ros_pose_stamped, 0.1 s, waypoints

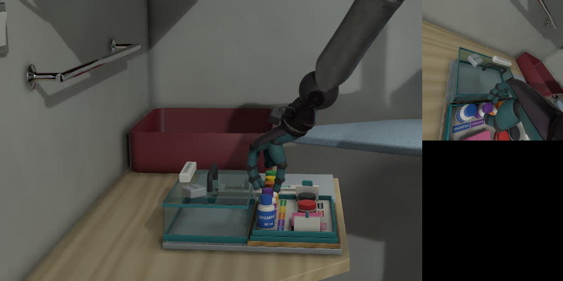R 440 246 118, 0 0 -100, 96 -28 0, 30, tips 15 23 124, 25 68 126, 7 68 125, -10 41 58, -22 41 53. Base. Camera -86 1557 541, 44 -87 -23, -90 -44 -2
pose: {position: {x: 0.4399, y: 0.2464, z: 0.1180}, orientation: {x: 0.799, y: 0.601, z: 0.000, w: 0.000}}
gripper: {position: 0.0296}
thumb: {thumb_x: 0.0150, thumb_y: 0.0234, thumb_z: 0.1244}
index: {index_x: 0.0245, index_y: 0.0678, index_z: 0.1256}
middle: {middle_x: 0.0066, middle_y: 0.0682, middle_z: 0.1254}
ring: {ring_x: -0.0101, ring_y: 0.0413, ring_z: 0.0576}
little: {little_x: -0.0220, little_y: 0.0408, little_z: 0.0527}
base: {forward: 0.0000, left: 0.0000, turn_left: 0.000}

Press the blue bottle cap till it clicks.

pose: {position: {x: 0.4396, y: 0.2460, z: 0.1324}, orientation: {x: 0.799, y: 0.602, z: 0.000, w: 0.001}}
gripper: {position: 0.0320}
thumb: {thumb_x: 0.0150, thumb_y: 0.0236, thumb_z: 0.1244}
index: {index_x: 0.0239, index_y: 0.0707, index_z: 0.1256}
middle: {middle_x: 0.0065, middle_y: 0.0706, middle_z: 0.1254}
ring: {ring_x: -0.0101, ring_y: 0.0404, ring_z: 0.0636}
little: {little_x: -0.0215, little_y: 0.0400, little_z: 0.0571}
base: {forward: -0.0005, left: 0.0006, turn_left: 0.000}
